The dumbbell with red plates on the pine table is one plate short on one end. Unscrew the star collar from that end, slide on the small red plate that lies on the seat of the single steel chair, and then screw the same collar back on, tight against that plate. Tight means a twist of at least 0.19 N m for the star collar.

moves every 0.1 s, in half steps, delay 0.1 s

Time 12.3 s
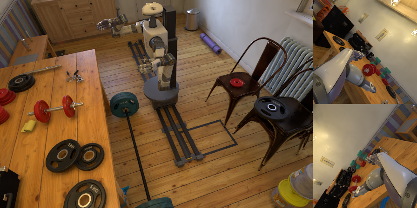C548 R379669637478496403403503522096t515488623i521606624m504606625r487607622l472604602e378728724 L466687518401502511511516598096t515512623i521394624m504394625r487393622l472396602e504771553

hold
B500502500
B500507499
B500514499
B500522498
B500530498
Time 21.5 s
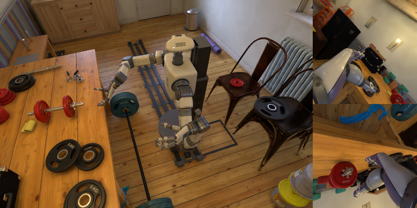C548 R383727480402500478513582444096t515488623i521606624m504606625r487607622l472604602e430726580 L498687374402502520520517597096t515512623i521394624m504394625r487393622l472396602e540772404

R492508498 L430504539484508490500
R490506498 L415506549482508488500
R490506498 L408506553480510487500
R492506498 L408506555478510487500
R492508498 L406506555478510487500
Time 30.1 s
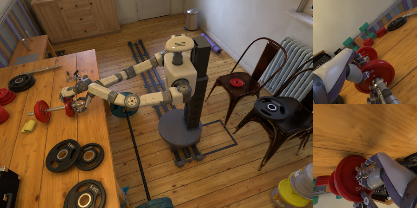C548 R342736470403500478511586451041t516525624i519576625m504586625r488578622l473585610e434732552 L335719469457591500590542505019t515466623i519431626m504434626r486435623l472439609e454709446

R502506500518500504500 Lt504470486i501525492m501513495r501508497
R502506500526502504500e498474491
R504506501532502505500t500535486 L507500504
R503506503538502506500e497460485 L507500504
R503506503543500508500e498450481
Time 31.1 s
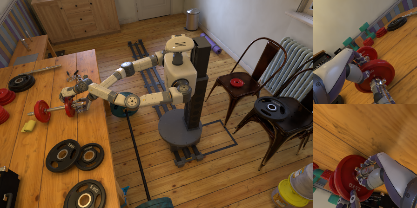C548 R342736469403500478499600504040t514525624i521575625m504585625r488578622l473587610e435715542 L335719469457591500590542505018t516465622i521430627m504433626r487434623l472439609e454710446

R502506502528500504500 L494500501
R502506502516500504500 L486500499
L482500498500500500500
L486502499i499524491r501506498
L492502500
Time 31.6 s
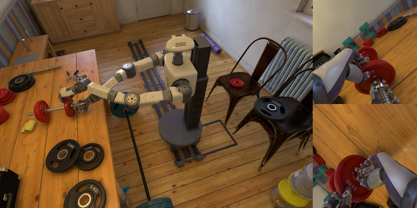C548 R342736469403500478494597525040t512525624i521575625m504585625r488578622l473587610e437714536 L333719469458591501591542505019t516467623i521432627m504434626r487436622l472439609e453707450

hold
Rt505534487i500488498m500484498 L496502499
hold
hold
R500500500
hold
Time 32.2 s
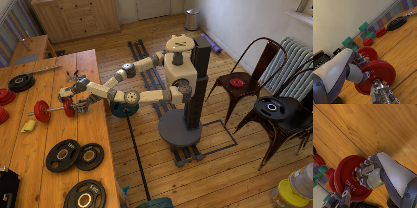C548 R342736469403500478494597525040t513525624i521575625m504585625r488578622l473587610e437714536 L333719469459591501591541505019t516467623i520432626m504434626r487435622l472439609e453706452

hold
R500502502 Lt501470486
R500500500
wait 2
Rt506533487i499487497m501484497
hold
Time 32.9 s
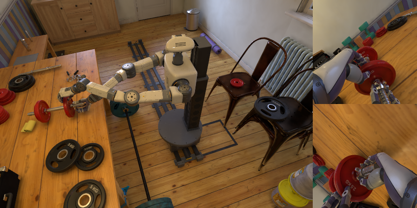C548 R342736469403500478494597525040t513526624i522576625m503586626r488578622l473587610e438714535 L332719469459591501591541505019t516467623i520432626m504434626r487435622l472439609e453706452

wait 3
Rt504527490i499489498m500487497
Rt501511497i500496499m500495499
Rt500499500i500501500m500501500r500501500
Rt500497500i500503500m500503500r500503500l500503499
Rt500495500i500505500m500504500r500506500l500505498
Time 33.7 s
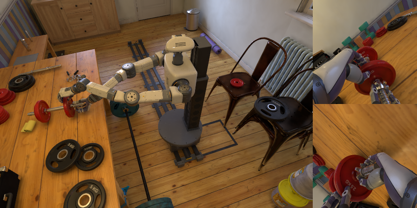C548 R342736469403500478494597525043t514524624i521577625m503587625r488578622l473587610e438714535 L332719469459591501591541505019t516467623i520432626m504434626r487435622l472439609e453706452

Rt501478500i500516500m500515500r500515500l499513494
Rt502462498i500525500m501518500r500522500l500512495
Rt502469499i500520500r500522500
Rt501483498l499507497
Ri500504499m500501500l499505497
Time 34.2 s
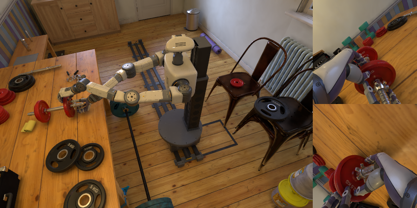C548 R342736469403500478494597525096t515488623i521603625m504606625r488604622l473600605e438714536 L332719469459591501591541505019t516466623i520432626m504434626r487435622l472439609e453706452

hold
Rt500501500
hold
hold
hold
hold
Lt500470486
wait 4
R508502502
R517504506
R519504506
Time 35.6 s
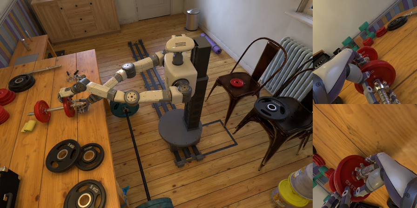C548 R342736469403500478494597525096t515488623i521605624m504606626r488607622l473601604e437714536 L332719469459591501591541505019t516466623i520432626m504434626r487435622l472439609e453706452

R515504505496500499500
R512500503475500494500e484500535
R510500502449500489500e477500556
R507500504434500485500e476512568
R505502503428500484500e480528569
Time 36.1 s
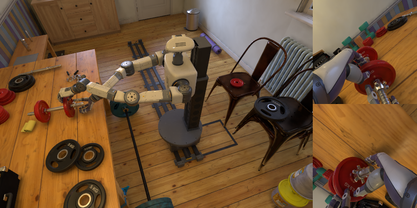C548 R346736470402500478498600509096t515488623i521605624m504606626r488607622l473601604e433715546 L332719469459591501591541505019t516466623i520432626m504434626r487435622l472439609e453706452

R503502503428500484500
R504500501428500484500
R504498501430498484500
R504498499430498484500
R504496499432498483500
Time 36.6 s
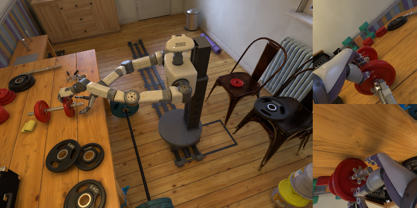C548 R348736471402500478512586450096t515488623i521605624m504606626r488607622l472602604e430724561 L332719469459591501591541505019t516466623i520432626m504434626r487435622l472439609e453706452

R507494497437496478500
R509486498453488465500
R511480496466478451500
R513470495474470443500
R514470491476468441500
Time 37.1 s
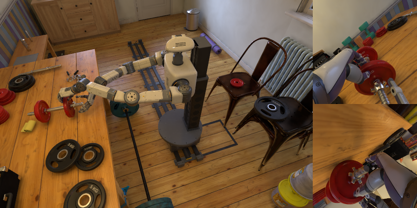C548 R350734470406515469534547419096t515488623i521605625m504606626r488607622l472602604e431730569 L332719469459591501591541505019t516466623i520432626m504434626r487435622l472439609e453706452

R509474488482472453500
R499482487487482468500
R486492489493490484500
R477498491
R485512486
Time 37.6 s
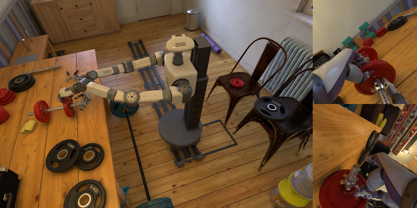C548 R351730467424539448561518423096t515488623i521605625m504606626r488607622l472602604e430724561 L332719469459591501591541505019t516466623i520432626m504434626r487435622l472439609e453706452

R497524477 Lt499470486
R505518458500506500500
R509500441500510500500e507482461
R513506433500514500500e505478460
R512528437502514500500t499502501e508486463
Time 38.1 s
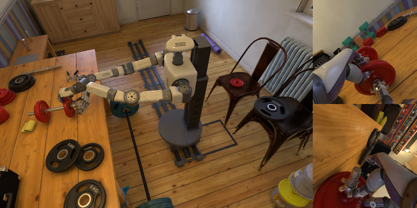C548 R350732459423540451559518421096t516486622i521605625m504606626r488607622l472602603e432722552 L332719469459591501591541505019t515466623i520432626m504434626r487435622l472439609e453706452

R504554464500514500500e505504487
R498564489500514500500e500514508
R507552504500510500500t503504502
R526526502
R533478499498494500500t505500501
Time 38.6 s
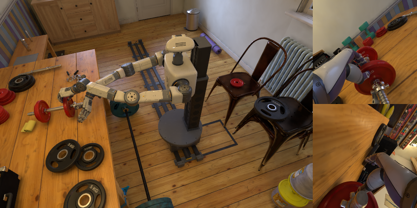C548 R352743451417540460550519415096t512489623i521605625m504606626r488607622l472602603e432722550 L332719469459591501591541505019t515466623i520432626m504434626r487435622l472439609e453706452

R521436507498488500500t503499500
R503424542500482500500t500498500
R492444582500480500500
R481498604500480498500e491516576
R478546596500482500500e496536563
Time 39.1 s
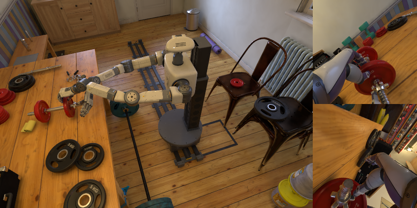C548 R356732458422539452558519421096t516488623i521605625m504606626r488607622l472603603e430720560 L332719469459591501591541505019t515466623i520432626m504434626r487435622l472439609e453706452

R476578550500484500500e503542513
R472582504500486500500e509530459
R482550471
R493506466
R500458482500506500500
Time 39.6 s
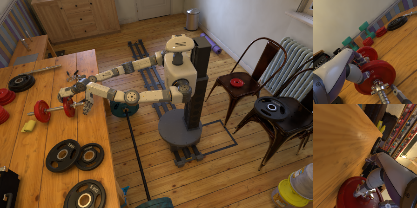C548 R351746468429540442568518429096t516488623i521605625m504606626r488607622l472603603e431727561 L332719469459591501591541505019t515466623i520432626m504434626r487435622l472439609e453706452

R497436495500512500500
R500432482500516500500
R507442450500516500500t496500500
R514478427500516500500t495500500
R513516425500518500500
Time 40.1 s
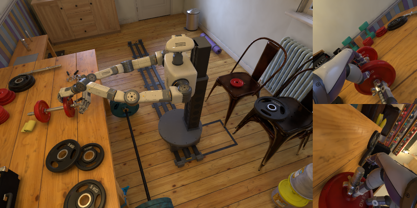C548 R351733462424540449561518423096t518486622i521605625m504606626r488607622l472603603e430720557 L332719469459591501591541505019t515466623i520432626m504434626r487435622l472439609e453706452

R508554448500518500500t496503501e509510469
R501572478500516500500e506524493
R511560498500510500500t501504502
R527532500t505501501
R531478499500496500500t506501501
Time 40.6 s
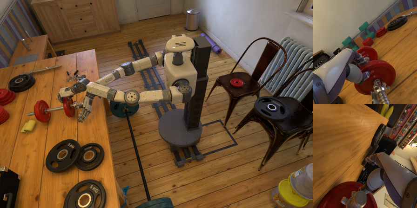C548 R353743451417540460550518415096t509489623i521605625m504606626r488607622l472603603e432722552 L332719469459591501591541505019t515466623i520432626m504434626r487435622l472439609e453706452

R521436505500488500500t506500501
R505424542500482500500t502499500
R491446584500480500500t500498500
R480498606500480500500
R478546596500480498500
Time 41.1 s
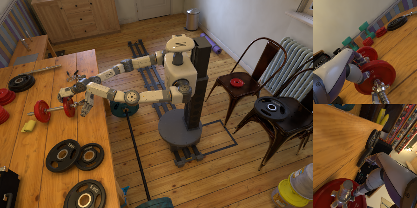C548 R357732459421539452558519421096t515489623i521605625m504606626r488607622l472603603e430719562 L332719469459591501591541505019t515466623i520432626m504434626r487435622l472439609e453706452

R474580552500484498500e507544516
R472582504500488500500e506530462
R482560482500492500500e505514450
R492528488
hold
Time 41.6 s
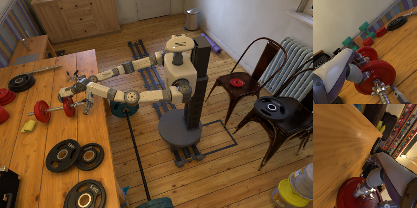C548 R352746468429539442568518429096t515488623i521605625m504606626r488607622l472603603e431727563 L332719469459591501591541505019t515466623i520432626m504434626r487435622l472439609e453706452

hold
hold
R501490488
R502476480
R502452484500506500500
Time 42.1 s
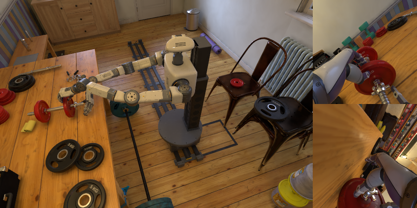C548 R351746468428540442568518429096t515488623i521605625m504606626r488607622l472603603e431727562 L332719469459591501591541505019t515466623i520432626m504434626r487435622l472439609e453706452

R497436493502512500500
R501430476500516502500t497499500
R508448444500518500500
R515488425500516500500t496499500
R513524425502516500500t496501500
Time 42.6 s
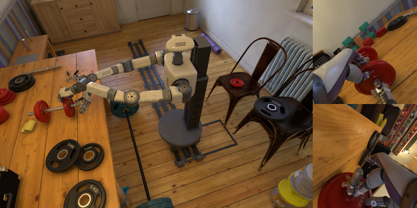C548 R352733462423540450560518422096t517486623i521605625m504606626r488607622l472603603e430720559 L332719469459591501591541505019t515466623i520432626m504434626r487435622l472439609e453706452

R506558454500516500500t497503501e509516471
R502572482500516500500t500505502e504524499 Li501524492m500513494
R512558501500510500500t503505502
R528526502t507502501
R531468501498494500500t506501501
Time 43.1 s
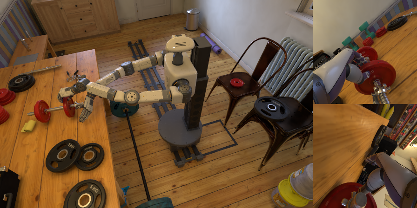C548 R354743452417540460550519415096t510489623i521605625m504606626r488607622l472603603e432722553 L332719469459591501591541505019t515466623i521432626m503434626r487435623l472439609e453706452

R520430511500486500500t505499500
R499426549500482500500t501498500
R488456588500480498500
R478508606500480498500e495522577
R477552591500480500500t500499500e503542560
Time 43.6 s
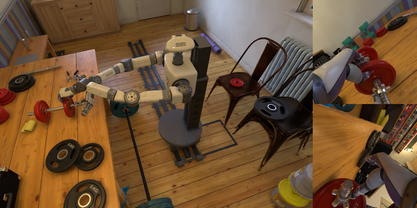C548 R358732460422539452558519421096t516488623i521605625m504606626r488607622l472603603e429719564 L332719469459591501591541506019t515467623i522432626m503434626r487435623l472439609e453706452

R474582543500484500500e506546508
R474578496500488500500
R487542468
R497496469
R499454485500506500500
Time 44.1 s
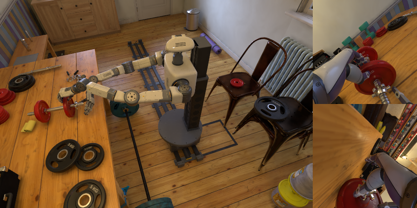C548 R353746468429540442568519429096t516488623i521605625m504606626r488607622l472603603e430727564 L332719469459591501591541506019t515467623i522432626m503434626r487435623l472439609e453706452

R499434494500514500500
R501430476500518500500t497500500
R510448445500516500500t496500500
R513488425500516500500t495500500e507474450
R512524427500516500500
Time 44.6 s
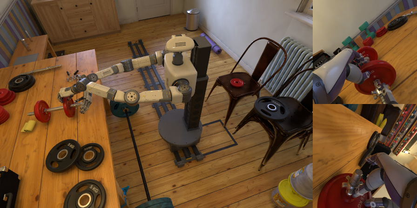C548 R353733462423540450560518422096t518486622i521605625m504606626r488607622l472603603e430720560 L332719469459591501591541506019t515467623i522432626m503434626r487435623l472439609e453706452

R506558456500516500500t497504501
R502572484500516500500t500506502
R513556499t503505502
R529524500t506502502
R531466501500494500500t506500501
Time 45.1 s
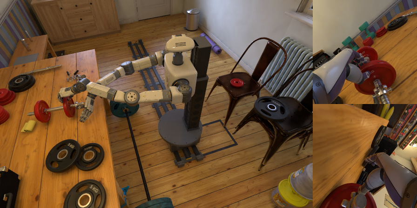C548 R355744452417540460550519415096t510490623i521605625m504606626r488607622l472603603e431722555 L332719469459591501591541505019t515467623i522432626m503434626r487435623l472439609e453706452

R518428512500486500500t504499500e492464525
R501424549500480500500t501498500
R488454590500480500500
R481510604500480500500
R478554589498482500500
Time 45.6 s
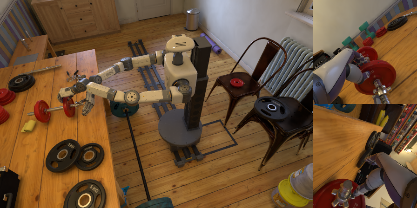C548 R359732460422539452558519421096t516489623i521605625m504606626r488607622l472603603e429718565 L332719469459591501591541505019t515466623i522432626m503434626r487435623l472439609e453706452

R474582541500484498500
R474578496500488498500
R487542468500492500500
R499496469500498500500
R499452485500508500500e493464496
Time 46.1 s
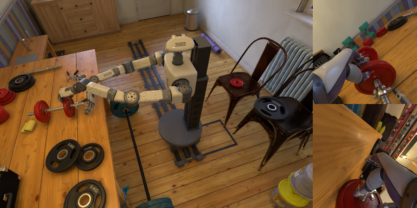C548 R354746468429540442568518429096t516488623i521605625m504606626r488607622l472603603e430728565 L332719469459591501591541505019t515467623i522432626m503434626r487435623l472439609e453706452

R497434495500514500500e491454512
R501432476500516502500t497499500e495456497
R510448445502516500500t495499500
R515488423502516500500t495500500
R512524427500518500500t495502501
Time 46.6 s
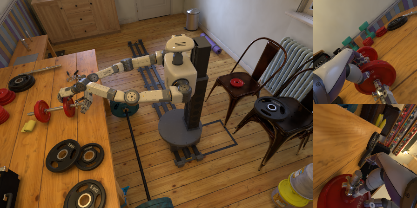C548 R354733462423539449560519423096t517485622i521605625m504606626r488607622l472603603e429719562 L332719469459591501591541506019t515467623i522432626m503434626r487435623l472439609e453706452

R506558454500518500500 Lt501469486
R502572484500516500500t499505502
R513556499t503504502
R529526500t506501502e495504530
R531470501500494500500t506501501e492480525
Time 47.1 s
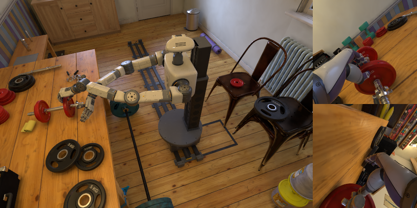C548 R356743452417539460550519415096t510489623i521605625m504606626r488607622l472603603e431722556 L332719469459591501591541505019t515466623i522432626m503434626r487435623l472439609e453706452

R518430510500486500500t505499500e493468521
R501426549500480500500t502498500
R488454590500480500500
R478510606500482498500t499499500
R478554589500482498500
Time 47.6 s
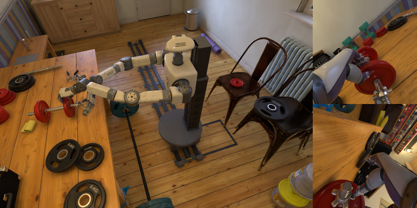C548 R360732461422539452558519421096t516488623i521605625m504606626r488607622l472603603e429718567 L332719469459591501591541505019t515466623i522432626m503434626r487435623l472439609e453706452

R476580542500484500500
R474580498500488500500
R482554482500492500500
R492522490
hold
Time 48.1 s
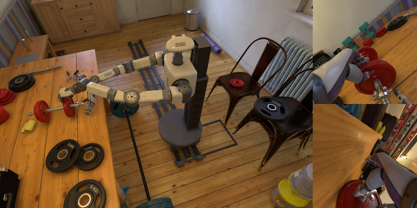C548 R355747469429540442568519429096t515488623i521605625m504606626r488607622l472603603e430729567 L332719469459591501591541505019t515467623i522432626m503434626r487435623l472439609e453706452

hold
hold
R503488488
R502472480500502498500e499476487
R502450484500508498500e495464497
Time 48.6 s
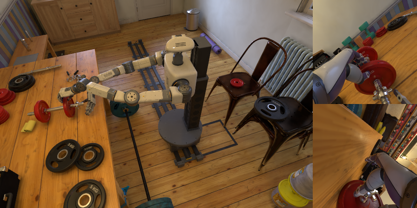C548 R354746469428539442568519429096t515488623i521605625m504606626r488607622l472603603e430728567 L332719469459591501591541505019t515466623i522432626m503434626r487435623l472439609e453706452

R497436493500514500500e492456508
R501432476500516502500t498499500
R508448446500516500500t497499500
R513486423500516500500t496500500
R513524425500516500500
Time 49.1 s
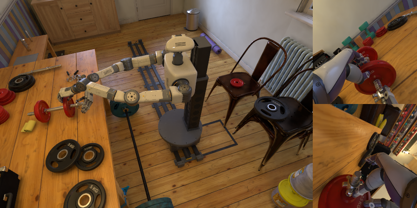C548 R355733463423540450560518422096t517486623i521605625m504606626r488607622l472603603e429718564 L332719469459591501591541505019t515467623i522432626m503434626r487435623l472439609e453706452

R508560455500516500500t497503501
R504572484500516500500t499505502
R514556501500510500500t503504502e496514518
R528524502t506501501
R529470500500494500500t507500501
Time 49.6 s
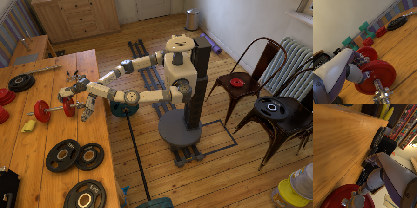C548 R357743453417540460550519415096t509489623i521605625m504606626r488607622l472603603e430720558 L332719469459591501591541505019t515467623i522432626m503434626r487435623l472439609e453706452

R518430510500486498500t506499500
R501424549500482498500t502499500
R488454590500480500500t499499500
R479508604500480500500e499530578
R478556589498482500500e503548560
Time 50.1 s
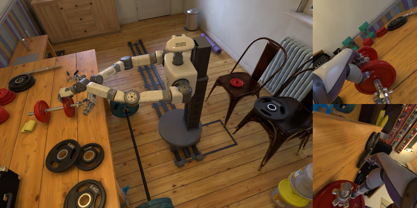C548 R361731461422540452558519421096t516489623i521605625m504606626r488607622l472603603e429717568 L332719469459591501591541505019t515467623i522432626m503434626r487435623l472439609e453706452

R476582542500484500500t500499500
R474580498500488500500
R485540468500492500500
R497496469
R502454484500506500500
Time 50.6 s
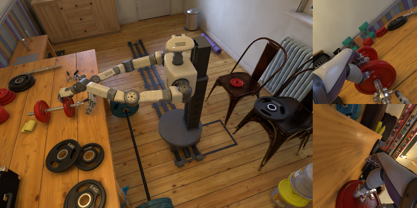C548 R356746469429540442568518429096t515488623i521605625m504606626r488607622l472603603e430727569 L332719469459591501591541505019t515467623i522432626m503434626r487435623l472439609e453706452

R499434496500514500500
R501430476500518500500
R508448446502518500500t496500500e497450467
R513488423502516500500t495500500e504466448
R512524427500516500500 Lt502469486m501514494
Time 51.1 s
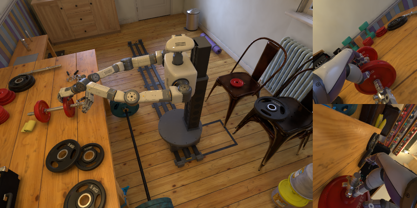C548 R356733463423540450560518422096t518486623i521605625m504606626r488607622l472603603e429719565 L332719469459591501591541505019t515467623i522432626m503434626r487434623l472439609e453706452

R506558454500516500500t497503501
R502572484500516500500
R513556499t503504502
R529524500t506501501
R531468501500494500500t506500501
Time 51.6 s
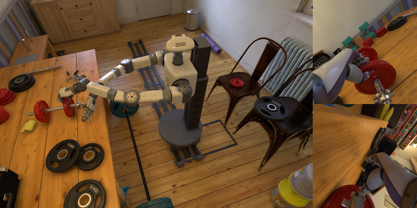C548 R358743453417540460550519415096t510489623i521605625m504606626r488607622l472603603e430720559 L332719469459591501591541505019t516467623i522432626m504434626r487435623l472439609e453706452

R518430510500486500500t505499500e495470521
R499424551500482500500t502499500e494480546
R488454590500480498500t500499500e494502570
R480508606498480498500e498532580
R480554590498482500500
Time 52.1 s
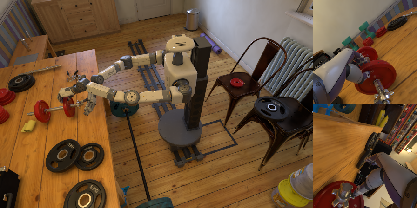C548 R362732461422540452558519421096t516489623i521605625m504606626r488607622l472603603e429716569 L332719469459591501591541505019t516467623i522432626m504434626r487435623l472439609e453706452

R474582541500484500500
R474580498500488500500
R487542468500492500500
R497498469
R500452484500506500500
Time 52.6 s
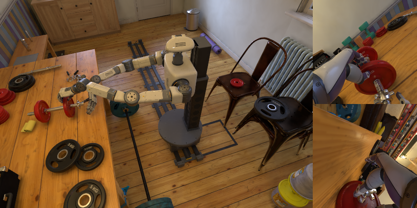C548 R357746469429540442568518429096t515488623i521605625m504606626r488607622l472603603e430728570 L332719469459591501591541505019t516467623i522432626m504434626r487435623l472439609e453706452

R497434495502514500500
R501432476500518500500t497499500e493446494
R508448446500518500500t496499500
R513486425500516500500t495500500
R514524427502516500500
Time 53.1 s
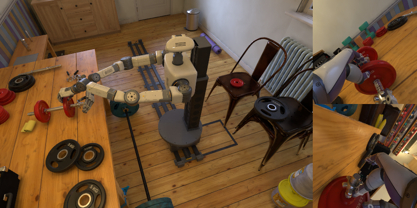C548 R357733463423540450560518422096t518486623i521605625m504606626r488607622l472603603e429718567 L332719469459591501591541505019t516467623i522432626m504434626r487435623l472439609e453706452

R508560455502516500500t496503501
R502572484500516500500t500504502 Lt502469485i498525491r501508498
R513556499t503504502e499510514
R529524500t507501501e497498524
R531468501500494500500t506500501e495480521
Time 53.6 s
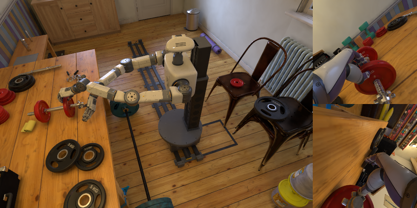C548 R359743453417540460550519415096t510490623i521605625m504606626r488607622l472603603e430719560 L332719469459591501591541505019t516466623i521432626m504434626r487435623l472439609e453706452

R518432512500486500500t504499500e497476524
R501424549500482500500t501498500
R488454590500480500500
R481508604500480500500
R477554591498480498500
